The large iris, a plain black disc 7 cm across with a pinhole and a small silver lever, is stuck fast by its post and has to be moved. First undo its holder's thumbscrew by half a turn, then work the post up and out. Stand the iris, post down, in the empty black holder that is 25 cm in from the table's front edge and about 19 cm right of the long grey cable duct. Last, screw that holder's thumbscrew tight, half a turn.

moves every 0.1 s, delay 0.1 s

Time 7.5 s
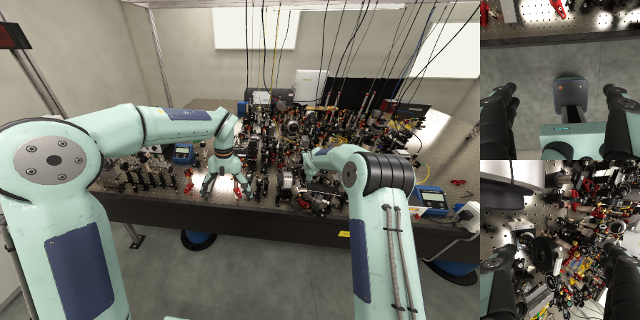C535 R595650448521569569500429571152t500408676i515590678m485590678e572560322 L488621370500600500599500489152t500592677i515409678m485409678e437533299

R500511512
R499502510
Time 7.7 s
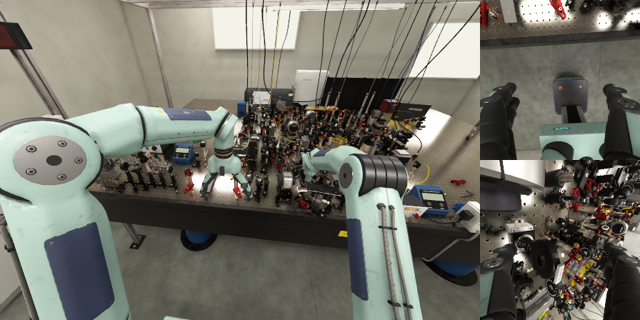C535 R595654450521570569500430571152t500408676i515590678m485590678e572562324 L488621370500600500599500489152t500592677i515409678m485409678e437533299

R499495505
R499494502
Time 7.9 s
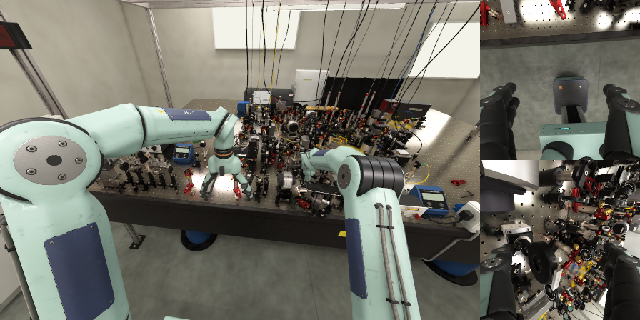C535 R596654452521570569500430571152t500405675i515590678m485590678e572564326 L488621370500600500599500489152t500592677i515409678m485409678e437533299

R499493501t500504502
R499493501
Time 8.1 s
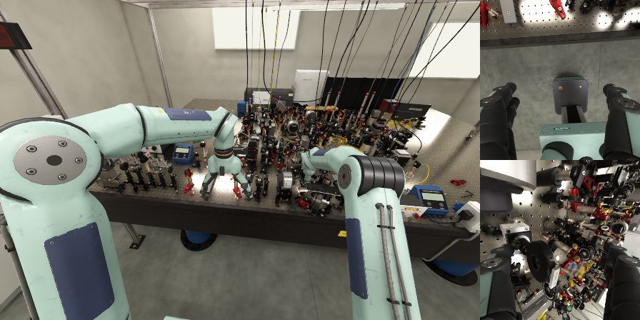C535 R596653452521570569500430571152t500404675i515590678m485590678e572564326 L488621370500600500599500489152t500592677i515409678m485409678e437533299

R498492501t500506503
R497492501t500507503
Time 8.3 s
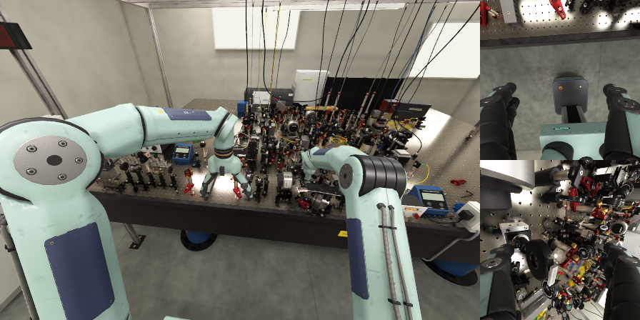C535 R596652452521570569500430571152t500404675i515590678m485590678e573564325 L488621370500600500599500489152t500592677i515409678m485409678e437533299

R496493501t500508504
R494493501t500509504
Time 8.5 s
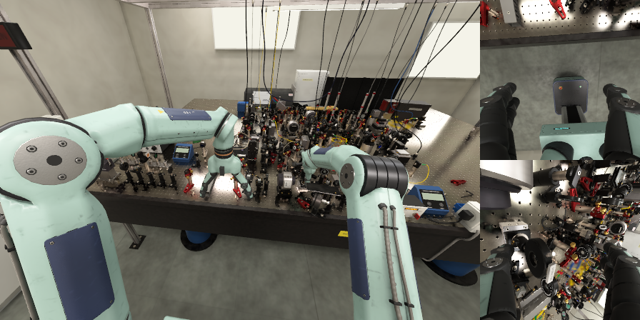C535 R596651452521570569499430571152t500404675i515590678m485590678e573563325 L488621370500600500599500489152t500592677i515409678m485409678e437533299

R493494502t500509504
R492495503
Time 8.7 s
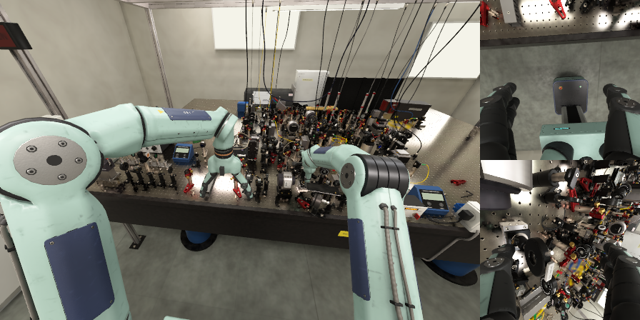C535 R595650452521570568499430572152t500405676i515590678m485590678e573563325 L487621370500600500599500489152t500592677i515409678m485409678e437533299

R491496504t500509503
R491498504
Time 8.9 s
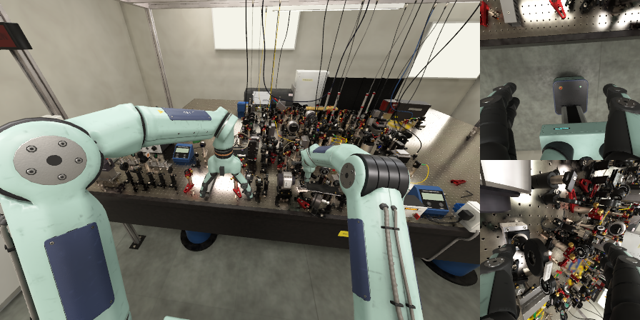C535 R594649452521570568499430572152t500406676i515590678m485590678e572562324 L487621370500600500599500489152t500592677i515409678m485409678e437533299

R492500504
R493501504t500507503
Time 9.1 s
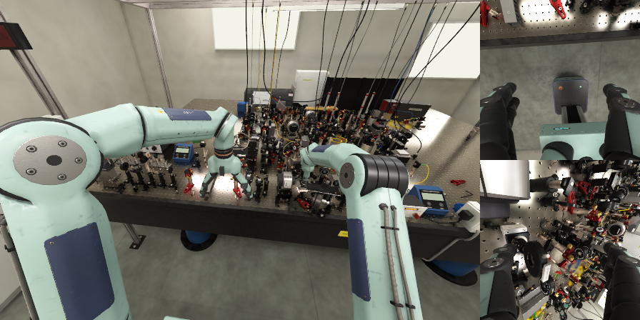C535 R593648452521570568499431572152t500409677i515590678m485590678e572562324 L488621370500600500599500489152t500592677i515409678m485409678e437533300

R494498502t500505502
R496493498t500503501
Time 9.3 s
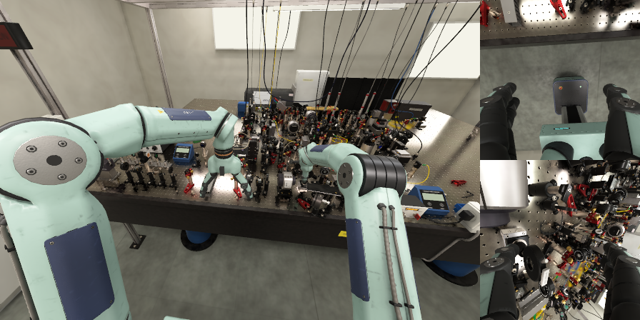C535 R591648452521570568500431572152t500413678i515590678m485590678e571562324 L488621370500600500599500489152t500592677i515409678m485409678e437533299

R504488491t500501500
R512486486t500495498
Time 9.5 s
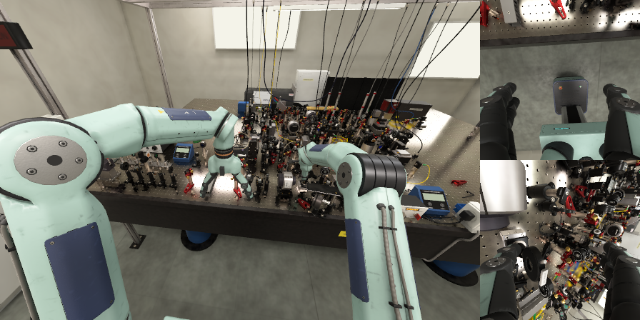C535 R590646452521570569500430571152t500415679i515590678m485590678e570561324 L488621370500600500599500489152t500592677i515409678m485409678e437533299

R512491489t500494498
Rt500494498
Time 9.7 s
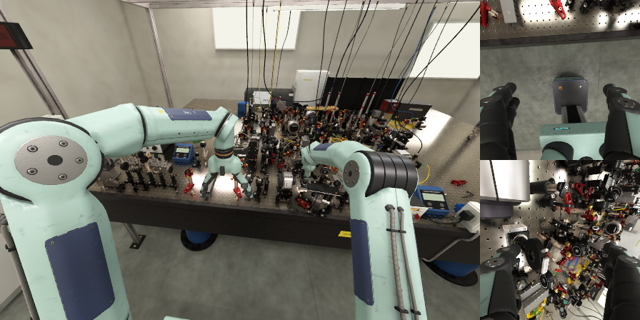C535 R594643449521569569500429571152t500413678i515590678m485590678e571558321 L488621370500600500599500488152t500592677i515409678m485409678e437533299

R499501501
hold
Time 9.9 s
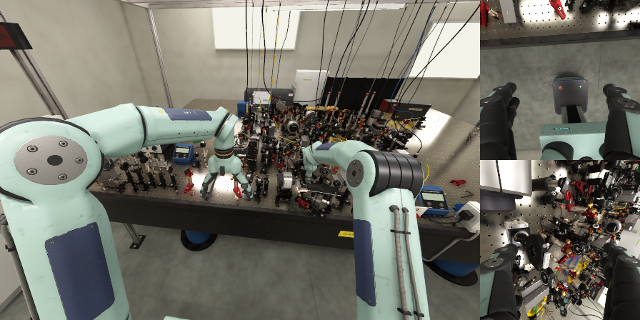C535 R594643448521569569500429571152t500409677i515590678m485590678e572558320 L488621370500600500599500489152t500592677i515409678m485409678e437533299

hold
R500495498499501502500t500503500i500497500m500497500
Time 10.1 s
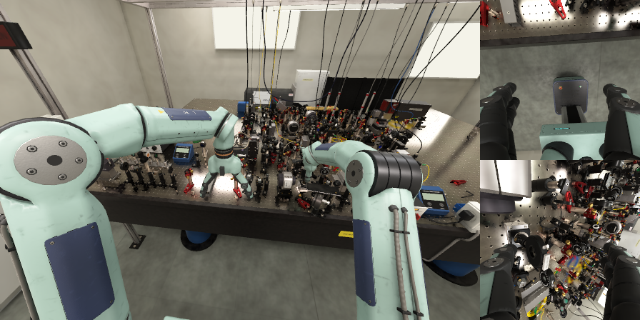C535 R594643448521569569500430571152t500408677i515590678m485590678e572558320 L488621370500600500599500489152t500592677i515409678m485409678e437533299

R500491497499501503500t500507500i500493500m500493500
R500486496499501505500t500510500i500490500m500490500
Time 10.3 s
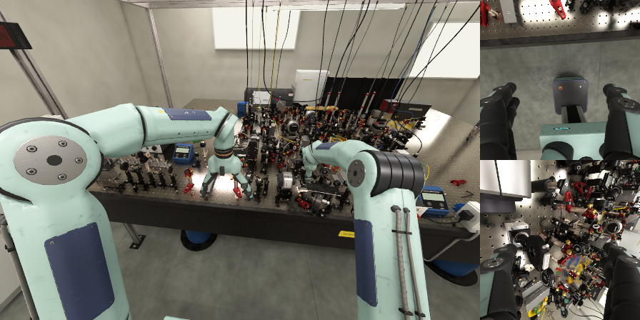C535 R594642448520570568502430571152t500410677i515588678m485588678e573558320 L488621370500600500599500489152t500592677i515409678m485409678e437533299

R500486495498501506500t500511500i500490500m500490500
R502487495497502508500t500509500i500490500m500490500
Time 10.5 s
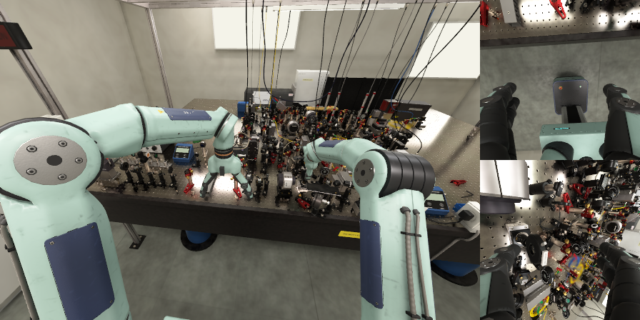C535 R594640447518571568505431572142t500417677i515582679m485581679e575556318 L488621370500600500599500489152t500592677i515409678m485409678e437533299

R502491495496503510500t500508500i500490500m500490500
R503494496496504513500t500506499i500490499m500490499
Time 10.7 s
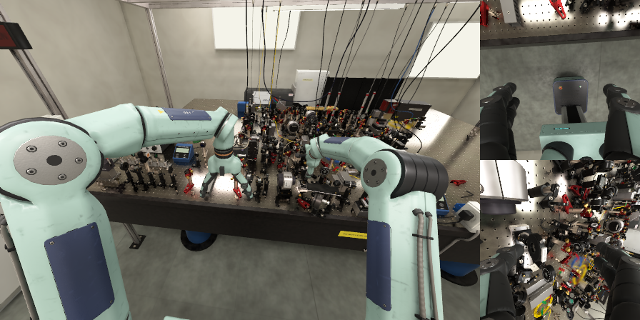C535 R594637446514575565512434574128t500424677i515574679m485574679e581556317 L488621370500600500599500489152t500592677i515409678m485409678e437533299

R504497496495505515500t500506499i500489499m500489499
R505499497495505516500t500506500i500489500m500489500
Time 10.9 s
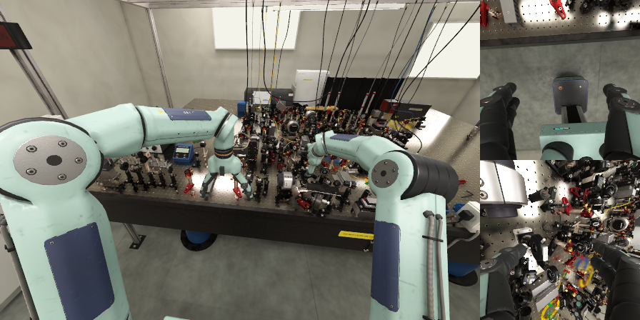C535 R594636445510577563519437575120t500427677i515569678m485569678e583556316 L488621370500600500599500489152t500592677i515409678m485409678e437533299

R505501497495504517500t500507500i500489500m500489500
R505502497495504517500t500508500i500489500m500489500
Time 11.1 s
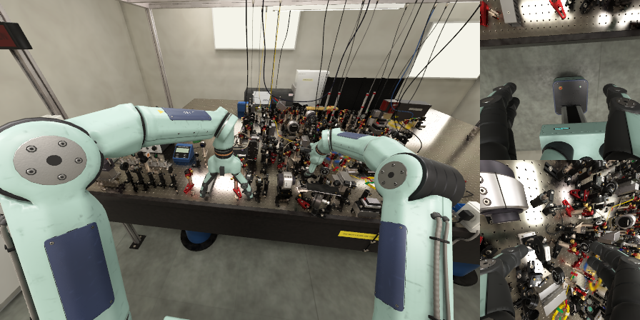C535 R595636444503580559529442577110t500430677i515563678m485563678e588558317 L488621370500600500599500489152t500592677i515409678m485409678e437533299

R506501497494505517500t500508500i500488500m500488500
R505501497494505517500t500509500i500488500m500488500
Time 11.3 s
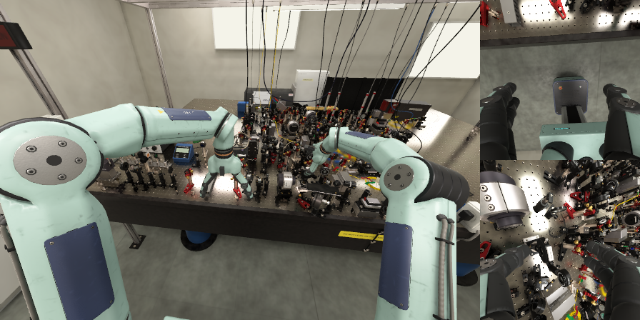C535 R596637443493583555540452578096t500436677i515554678m485554678e594563318 L488621370500600500599500489152t500592677i515409678m485409678e437533299

R505502497495505517500t500509500i500488500m500488500
R505502497495505517500t500509500i500488500m500488500
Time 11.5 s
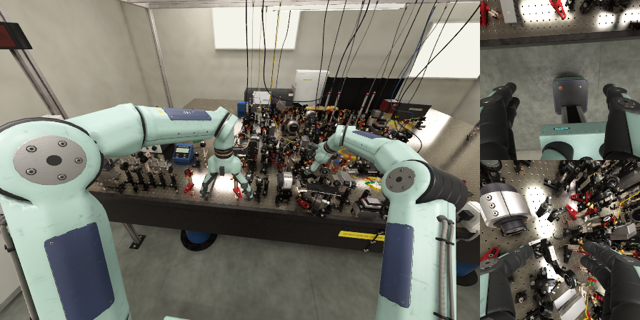C535 R597637443487584553547458578087t500440677i515549678m485549678e595564319 L488621370500600500599500489152t500592677i515409678m485409678e437533299

R505502497495505517500t500509500i500488500m500488500
R505502497495504517500t500509500i500495500m500495500
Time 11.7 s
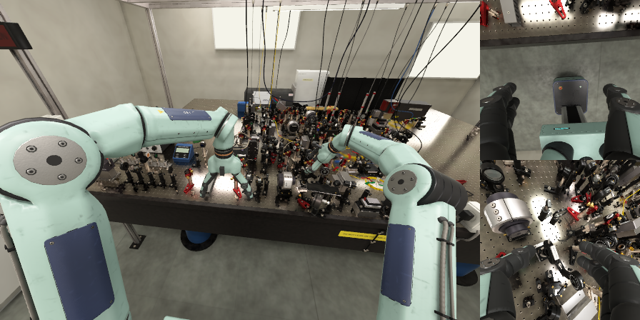C535 R598637442479584550554467577075t500445677i515542678m485542678e599568320 L488621370500600500599500489152t500592677i515409678m485409678e437533299

R505503497495504517500t500510500i500495500m500495500
R505507498495504516500t500511500i500497500m500497500
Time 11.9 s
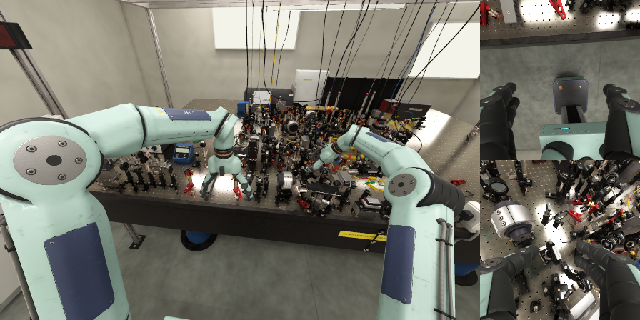C535 R599638441470583548560477577065t500451677i515538678m485538678e602571321 L488621370500600500599500489152t500592677i515409678m485409678e437533299

R503509499495504515500t500511500
R502511499496504512500t500506499i500494499m500494499
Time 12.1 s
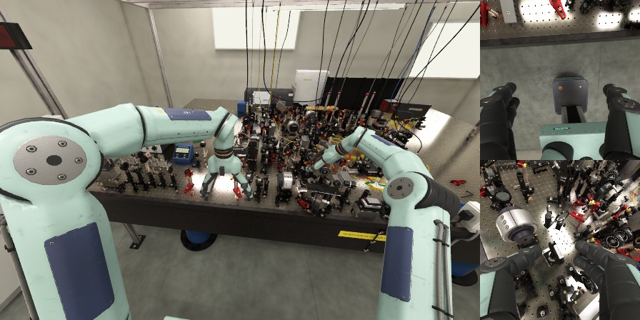C535 R599639441462580546564487575057t500457677i515536678m485536678e604576322 L488621370500600500599500489152t500592677i515409678m485409678e437533299

R501512500497503510500t500501500i500499500m500499500
R501512500498502507500t500502500
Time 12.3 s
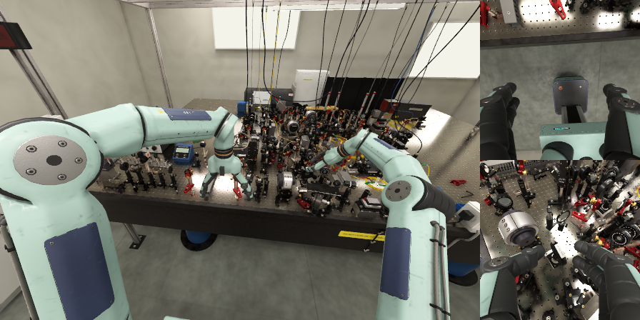C535 R599641441457578545567495574050t500461676i515534678m485534678e606580324 L488621370500600500599500489152t500592677i515409678m485409678e437533299

R501512500499501504500t500507499i500497499m500497499
R500511500t500515497i500490498m500490498
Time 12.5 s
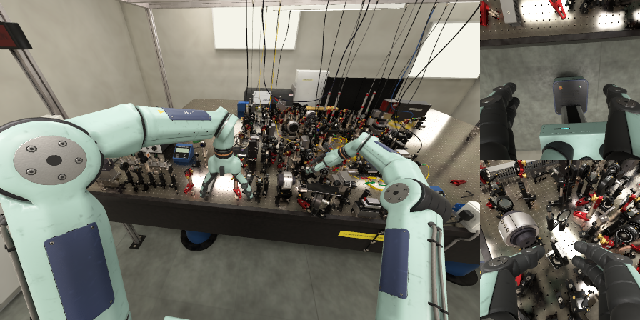C535 R599644441454577544568499573050t500462677i515534678m485534678e607583325 L488621370500600500599500489152t500592677i515409678m485409678e437533299

R500510500500500501500t500501500i500501500m500501500
R500510500i500504501m500504501
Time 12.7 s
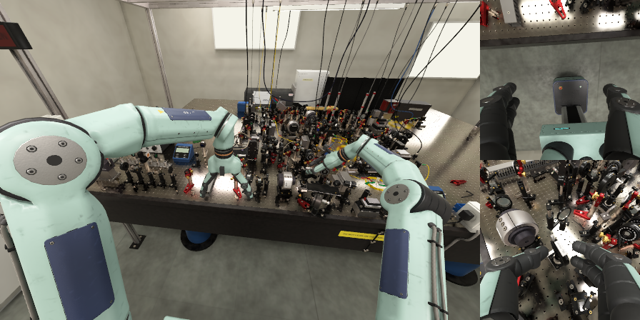C535 R600646441453577544568500573036t500470675i515529677m485529677e608584325 L488621370500600500599500489152t500592677i515409678m485409678e437533299

R500510500
R499508500
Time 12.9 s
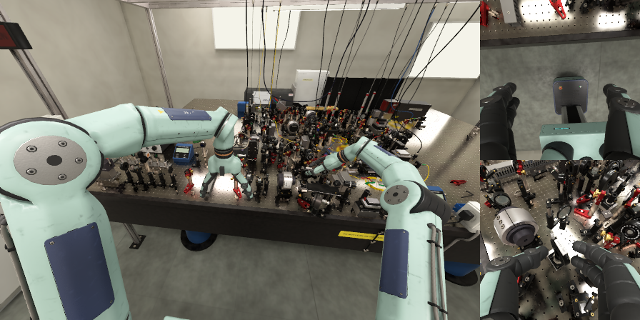C535 R600648441453576544568500573045t500466676i515533678m485533678e609585325 L488621370500600500599500489152t500592677i515409678m485409678e437533299

R499505500
R500503500
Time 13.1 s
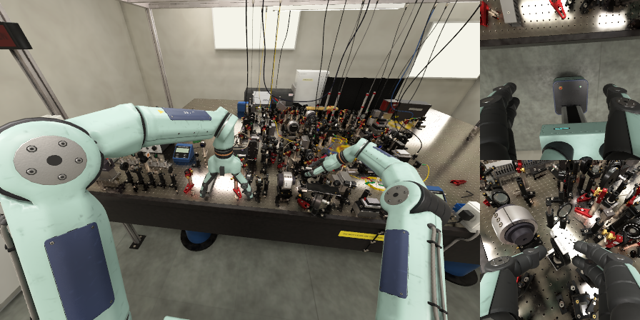C535 R599650441453576544568500573048t500464676i515534678m485534678e609586325 L488621370500600500599500489152t500592677i515409678m485409678e437533299

hold
hold
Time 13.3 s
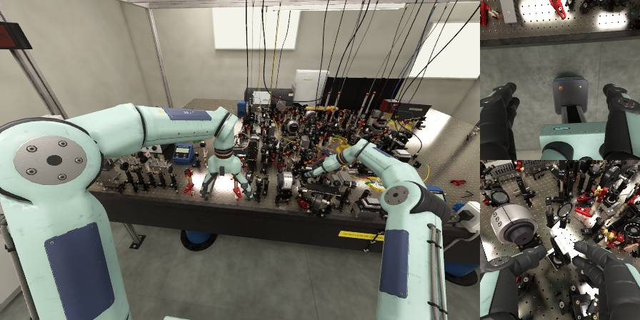C535 R600651441453576544568500573048t500464676i515535678m485534678e609586325 L488621370500600500599500489152t500592677i515409678m485409678e437533299

hold
hold
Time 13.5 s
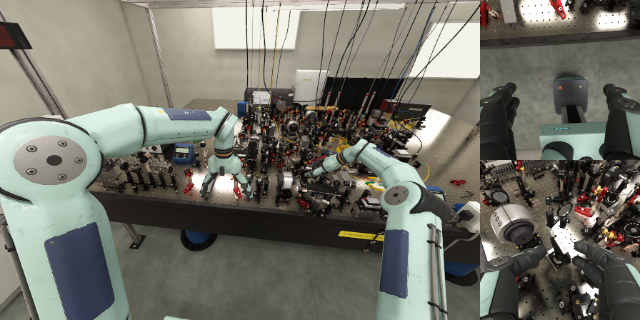C535 R600651441453576544568500573048t500464676i515535678m485535678e609586325 L488621370500600500599500489152t500592677i515409678m485409678e437533299

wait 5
Rt500502500i500498500m500498500
Rt500504500i500495500m500495500
Rt500504500
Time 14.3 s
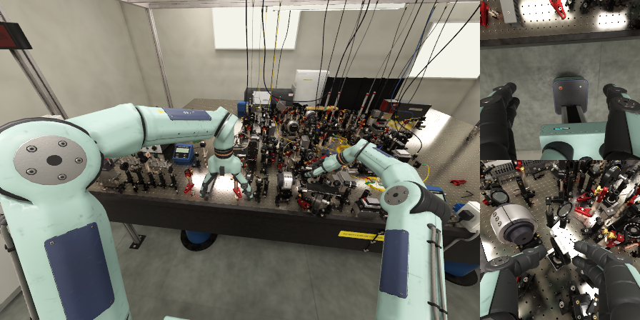C535 R600651441453576544568500573046t500465676i515534678m485534678e609586325 L488621370500600500599500489152t500592677i515409678m485409678e437533299

Rt500504500i500495500m500495500
Rt500504500i500495500m500495500
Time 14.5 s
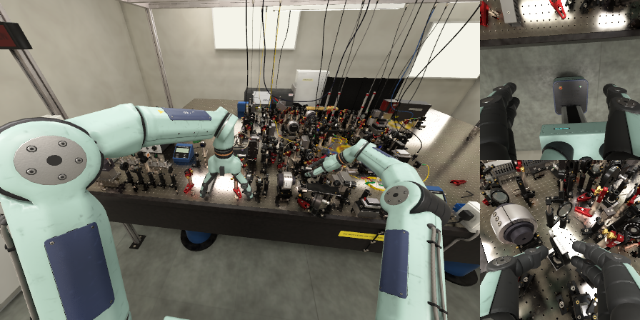C535 R600651441453576544568500573040t500468676i515530678m485531678e609586325 L488621370500600500599500489152t500592677i515409678m485409678e437533299

Rt500504500m500495500
Rt500504500i500495500m500495500
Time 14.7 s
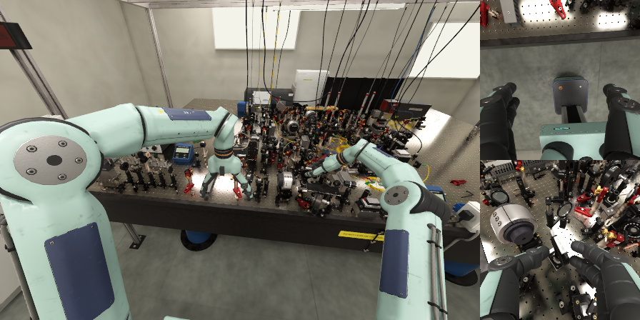C535 R600651441453576544568500573035t500470676i515528678m485528678e609586325 L488621370500600500599500489152t500592677i515409678m485409678e437533299

Rt500504500i500496500m500495500
Rt500504500i500496500m500495500
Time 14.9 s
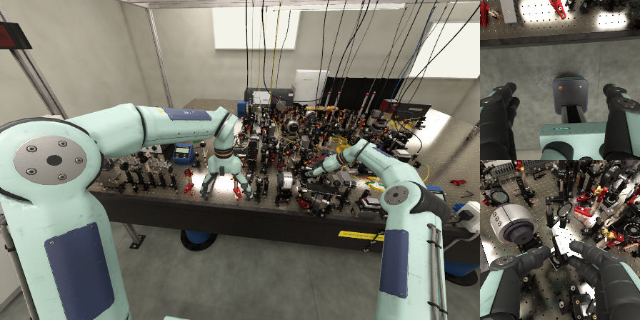C535 R600651441453576544568500573031t500472676i515525678m485526678e609586325 L488621370500600500599500489152t500592677i515409678m485409678e437533299

Rt500504500i500496500m500495500
Rt500504500i500496500m500495500
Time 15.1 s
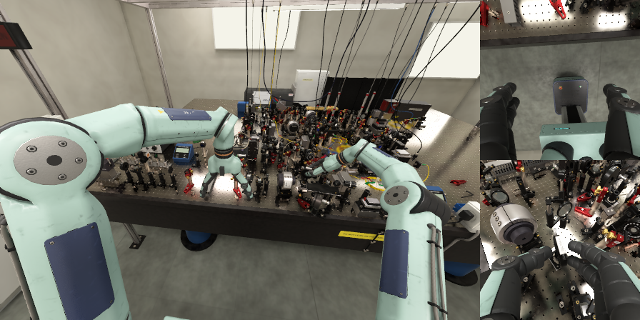C535 R600651441453576544568500573026t500475676i515523678m485523678e609586325 L488621370500600500599500489152t500592677i515409678m485409678e437533299

Rt500504500i500496500m500495500
Rt500504500i500496500m500495500
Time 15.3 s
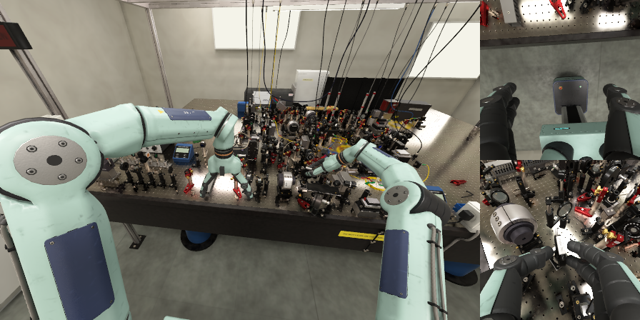C535 R600651441453576544568500573020t500478676i515520678m485520678e609586325 L488621370500600500599500489152t500592677i515409678m485409678e437533299

Rt500504500i500496500m500495500
Rt500504500i500496500m500495500
